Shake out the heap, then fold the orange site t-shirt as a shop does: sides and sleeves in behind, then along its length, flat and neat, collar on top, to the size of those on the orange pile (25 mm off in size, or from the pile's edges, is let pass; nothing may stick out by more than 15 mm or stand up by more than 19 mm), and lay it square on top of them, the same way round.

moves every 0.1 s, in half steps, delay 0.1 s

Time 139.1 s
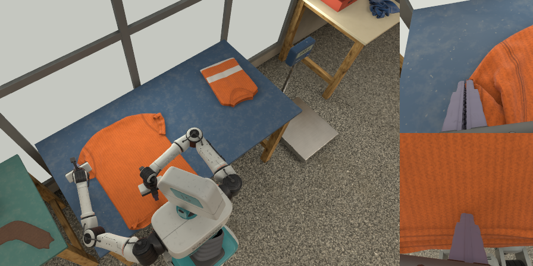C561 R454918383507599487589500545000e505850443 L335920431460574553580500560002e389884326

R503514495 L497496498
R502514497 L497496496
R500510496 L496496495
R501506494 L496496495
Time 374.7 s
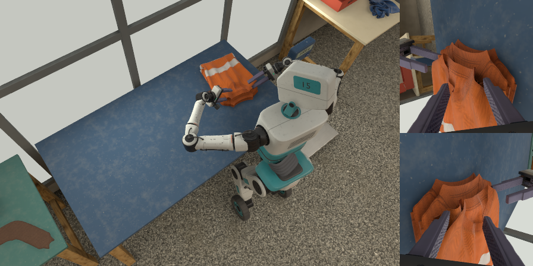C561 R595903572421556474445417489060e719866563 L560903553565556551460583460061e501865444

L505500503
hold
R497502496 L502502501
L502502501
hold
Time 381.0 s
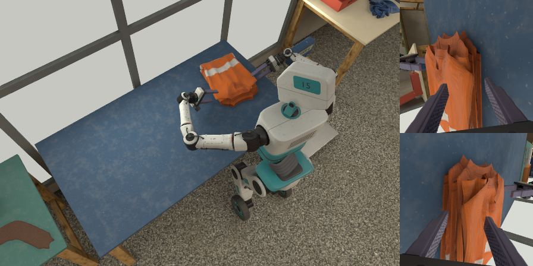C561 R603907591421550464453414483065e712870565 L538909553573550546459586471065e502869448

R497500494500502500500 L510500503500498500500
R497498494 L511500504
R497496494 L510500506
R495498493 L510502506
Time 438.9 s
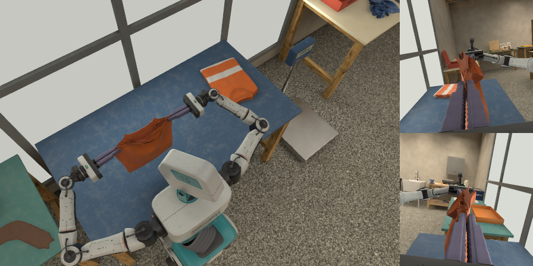C561 R471826455417500444444500583004e590851462 L418827414577500564564500423004e379851301

R499526502 L500526500
R499528502498502499500 L498528499498498499500
R499530502497502498500 L497530501
R499530502 L499530502497500496500
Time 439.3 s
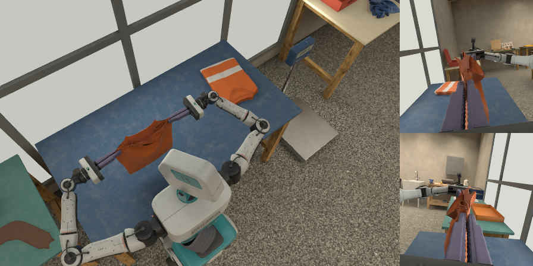C561 R471832455417500444444502583004e592853461 L417833414576500565565498424004e380852299

R496532503497500498500 L499530502497498496500
R496534503 L497532501497498498500
R496532503497502496500 L497532501497498498500
R495534504497502496500 L497534501
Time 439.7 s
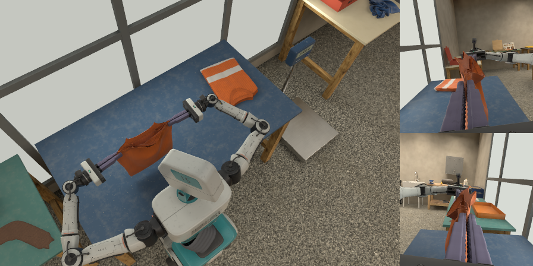C561 R470839456417500445445505583004e592854460 L417840415575500566566495425004e380853297

R495534504 L497534501497498498500
R494534506497500498500 L496534503497498498500
R494534506495502497500 L498534503497498498500
R493532508495502497500 L495534504496496495500
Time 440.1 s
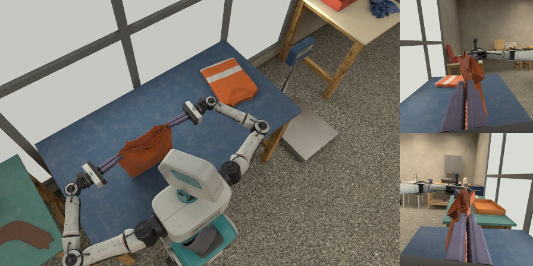C561 R469846457416500445445508583004e592857460 L416848415574500568567492427004e381855296

R491532511494504494500 L493532508492496493500
R488532514491504491500 L490530510491496492500
R485532519490506490500 L486530517489494491500
R480530523489506491500 L481530521487494490500
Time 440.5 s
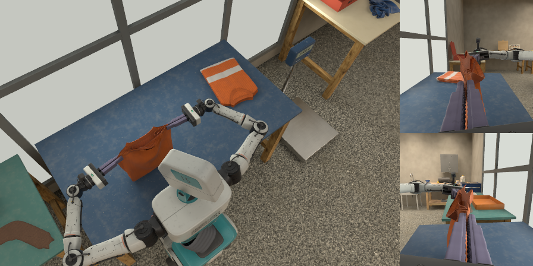C561 R466854460415501448448516584004e590858461 L414855418571501570570484430004e381856297

R477528528487506490500 L477530528487494490500
R474528534488508489500 L474528534486494492500
R472528537488508489500e477502512 L471528536486494492500
R471528539488506489500e472502514 L471528536487492490500e491502532
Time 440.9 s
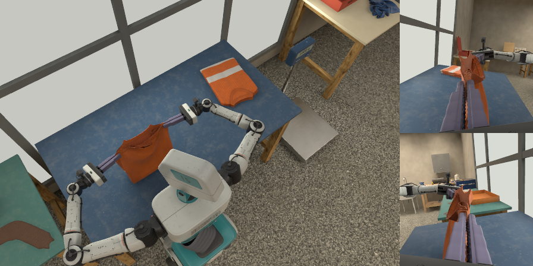C561 R461860467413503451454528584004e586860463 L409861425568504573571472435004e379859302

R470530538488506489500e469502515 L470530538487492490500
R470530538488508489500e470506513 L469530540487492490500
R472530537488508489500e471508511 L470530538487492490500
R473534535488508489500e472508509 L472532534485492489500
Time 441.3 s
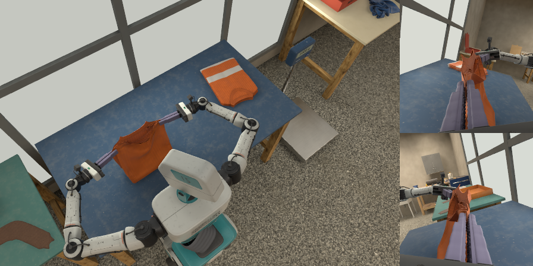C561 R454867475411506455461539583004e579861466 L402868433565506576572461442004e378860310

R474536534486510488500e475506509 L472534533484490488500
R474538534485512487500e477504508 L475536532484490488500
R474536534484512484500 L475538532484488488500
R475538532484512484500 L473538531481488489500
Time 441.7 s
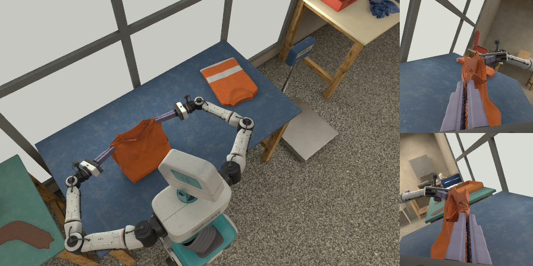C561 R449875483409511461471552580004e573862468 L396876441560510579571448453004e377861315

R475538532485512485500 L473538531481488489500
R475538532485512485500 L475538532482488487500
R475538532485512485500 L476540530482488487500
R475540532485512485500 L474538529484488488500
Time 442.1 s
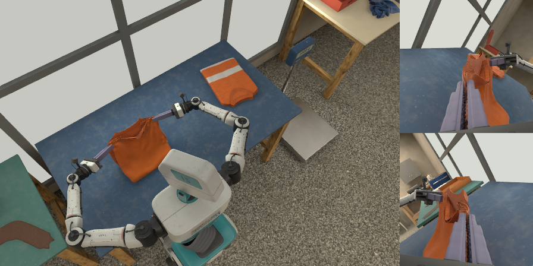C561 R443883490407517467484564575004e567863470 L391884448554517582569436467004e377862321

R475540532484512484500 L474536529483488490500
R476536530483512486500 L476536530481488489500
R476534530485514487500 L476536530482488487500
R478534531485514485500 L477534528482486487500
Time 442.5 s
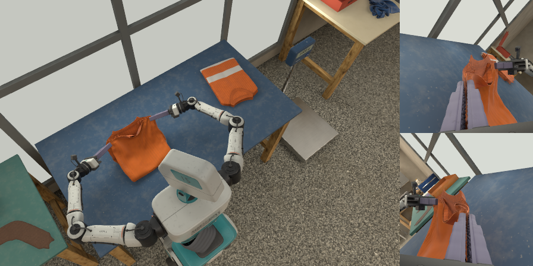C561 R438891496407523472498574568004e560864471 L386892454549523584565426482004e378863328

R479534529484514484500 L477534528482486487500
R477534528484514484500 L475532527482486487500
R476532530485514485500 L475530527482486487500
R479530529485514487500 L475530527482486487500
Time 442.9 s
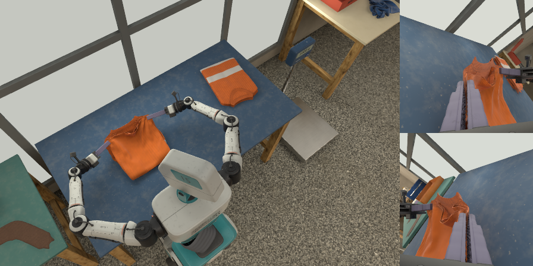C561 R432899503407531478513581558004e553863472 L381899460543531585559419499004e378862335

R480530528483514486500 L478530527482486487500
R481530526484514484500 L479528525484486488500
R482526524485514485500 L480526523483486490500
R483526522486512488500 L481526521483488490500
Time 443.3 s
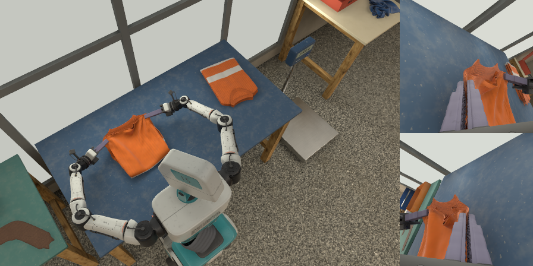C561 R428905508409538483527585545004e545862472 L376906466538538584550415515004e380861343

R484526521486512488500 L485524519484488488500
R487524520486512488500 L486522517485488489500
R487520518488512489500 L487520515487488490500
R489520515487512490500 L488520514488488489500
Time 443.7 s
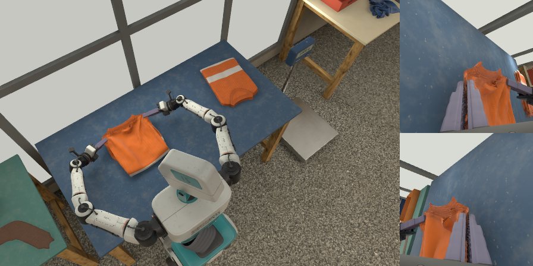C561 R425910512412545486538586533004e537862471 L373911470535545583542414529004e382860349

R490520513487512490500 L489518512488488489500
R492518514487512490500 L490518510488488489500
R491516511489510491500 L492516509489490491500
R492516509489510491500 L491514509491490492500
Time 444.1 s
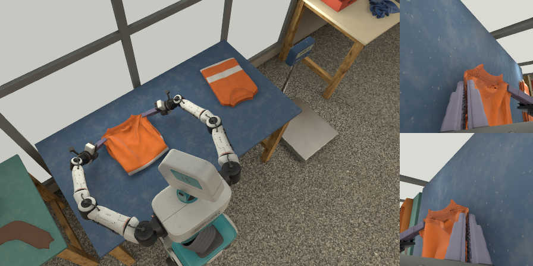C561 R423914515414549488546586522004e530862469 L371915473532549581532414539004e384860354

R495514509490510494500 L492512507491490492500
R495510509491508495500 L494510506492492493500
L495508504496496495500
L497504501
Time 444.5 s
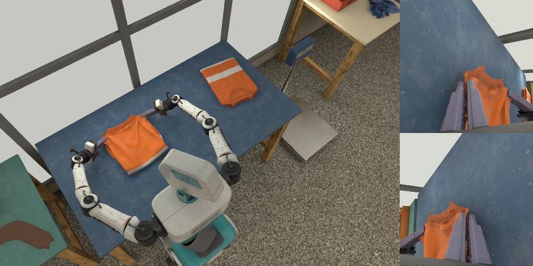C561 R422917516415551489550586514004e526863468 L370917474530551580525415545004e385861357

hold
hold
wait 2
R501502503 L497500501
hold
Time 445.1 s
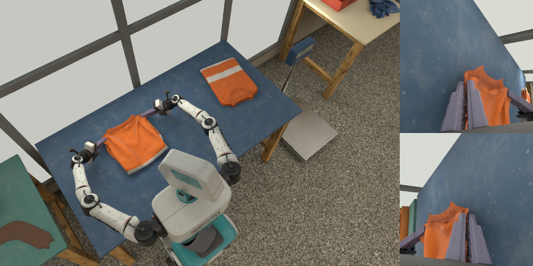C561 R422917516415551490550585514004e526863468 L370917474531551580525414545004e385861358

R499502502498502499500 L498502499
hold
hold
hold
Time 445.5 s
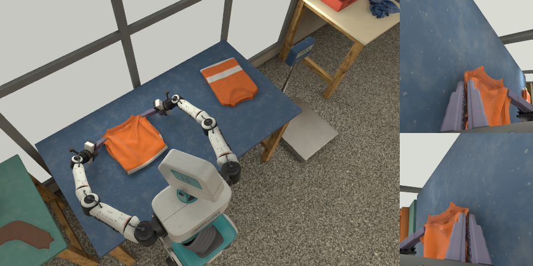C561 R422917517415552490550585513004e526863468 L370917474531551580525414545004e385861358

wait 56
R502500501500498500511 L500498500500500500510
R502498501500498500521 L500498500500500500520
R500498500
L500498500
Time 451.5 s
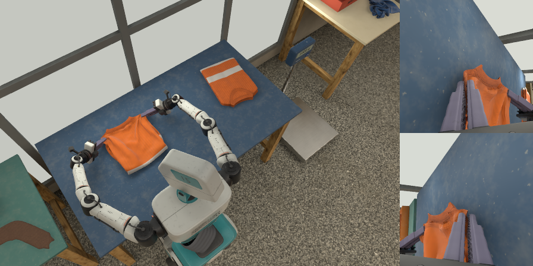C561 R422917517415552489550585514025e525863467 L370917474531551580525414545009e385861357

R498498499 L500498500
hold
R502502501 L498502499
R503504502 L497502498
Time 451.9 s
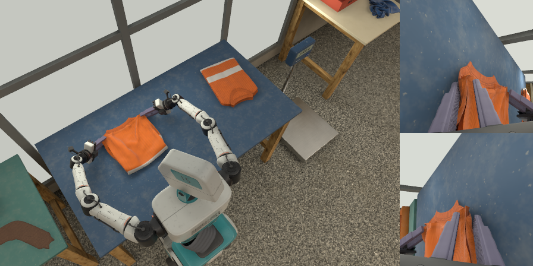C561 R422916517415552489550585514025e525863467 L370917474530551580525414545024e385861357

R505502503 L496502495
R506500506 L494500494
R508498507 L494500494
R507498504 L491498495
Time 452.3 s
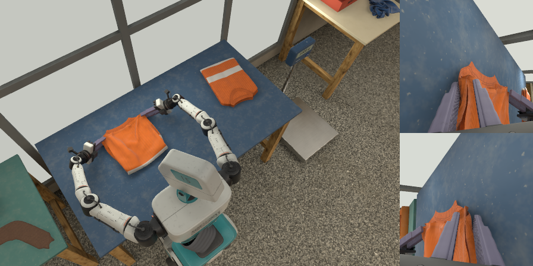C561 R423917518415552489550585513025e525864467 L369917473531551580525414545024e385861357

R508498507 L490498494498498499500
R508498507 L491498492
R509500505 L491500492
R512500507 L491500492
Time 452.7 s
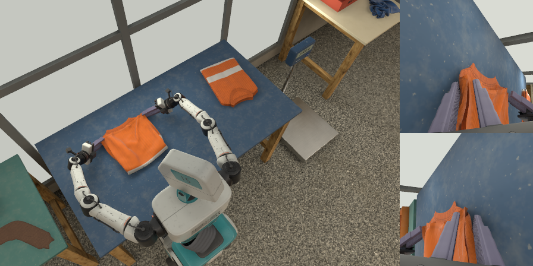C561 R425916519415552489550585514025e525864467 L367916471530552580524415546024e385861356

R514500508 L491498491
R513498510 L488498489
R515498511 L485498487
R517500510501500498500 L485500487
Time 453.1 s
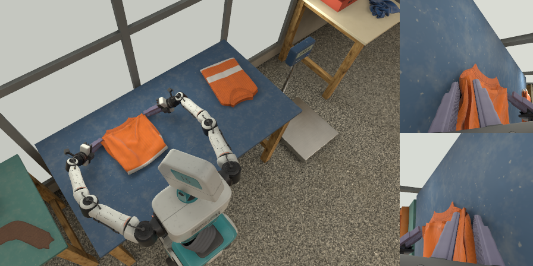C561 R428916521415552489550585513025e526864468 L364916469530552580524415546024e384861355

R521500512 L485498487
R520498513 L483498486499500502500
R518498513 L485498485
R516498509 L487498486
